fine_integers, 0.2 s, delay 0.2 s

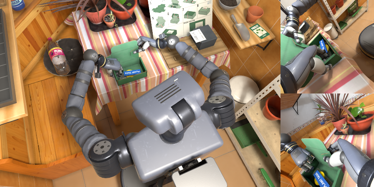R 615 -83 894, -14 88 -46, 98 19 6, 1, tips 16 39 123, 19 57 125, 3 54 124, -12 51 121, -28 53 109. L 555 58 808, 0 1 -100, 17 99 1, 9, tips 16 -33 124, 23 -58 124, 5 -56 122, -10 -43 56, -22 -42 51. Base. Camera -84 161 1880, 40 -16 -90, -38 -93 0
61487,-8338,89445,-13520,-17051,-8951,128,1558,3899,12278,1902,5651,12519,350,5403,12386,-1239,5111,12128,-2753,5310,10946,55537,5789,80771,2680,31275,209,875,1618,-3293,12404,2286,-5773,12393,493,-5563,12160,-1031,-4272,5561,-2201,-4205,5061,0,0,0

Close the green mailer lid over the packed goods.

61401,-8314,88911,-13558,-17060,-8843,35,1607,6302,11176,1960,3945,11821,421,4717,12007,-1214,4957,12051,-2740,5372,10945,54745,4465,85181,1002,30849,-351,2637,1572,-2591,12400,2289,-6767,12485,593,-6701,12448,-1028,-4104,6083,-2156,-3992,5421,-1,-1,1
